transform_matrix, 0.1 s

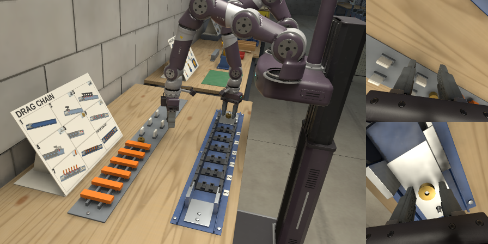R 246 -168 28, 1 0 -100, 95 -30 1, 44. L 466 137 81, 0 0 -100, -38 92 0, 42. Base. Camera 160 1268 656, 20 -88 -44, -97 -25 7
right matrix: 0.298 0.955 0.006 0.246 0.955 -0.298 0.000 -0.168 0.002 0.006 -1.000 0.028; gripper: 0.044
left matrix: -0.924 -0.382 0.002 0.466 -0.382 0.924 0.001 0.137 -0.002 0.000 -1.000 0.081; gripper: 0.042
base: 0.000 0.000 0.000

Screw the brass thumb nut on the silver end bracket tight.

right matrix: 0.298 0.954 0.008 0.246 0.954 -0.298 -0.002 -0.168 0.000 0.009 -1.000 0.028
